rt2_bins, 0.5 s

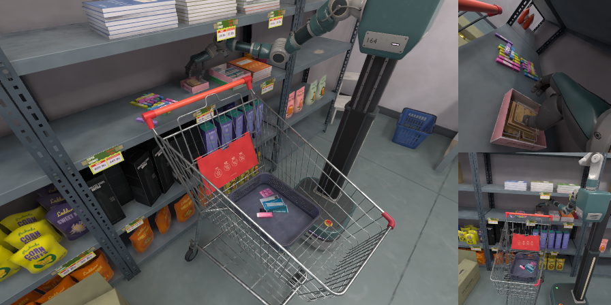R 349 -768 1013, 30 -21 -93, 91 -22 34, 52, tips 15 13 125, 24 80 126, 5 80 125, -10 42 59, -22 40 54. Camera 1111 200 1495, -55 -52 -65, -68 73 -1

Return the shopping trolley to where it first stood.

0 152 179 158 113 61 121 115 128 128 128 128 128 128 129 128 128 128 127 133 128 127 131
